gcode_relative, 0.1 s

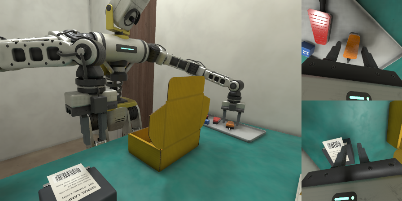R 387 -298 946, -1 1 -100, 0 100 1, 30. L 469 456 831, -1 0 -100, 97 26 0, 58. Base. Camera 752 -455 1129, -70 68 -22, 69 72 3

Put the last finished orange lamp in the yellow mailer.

T2 G91 G1 X-0.4 Y-0.1 Z0.1
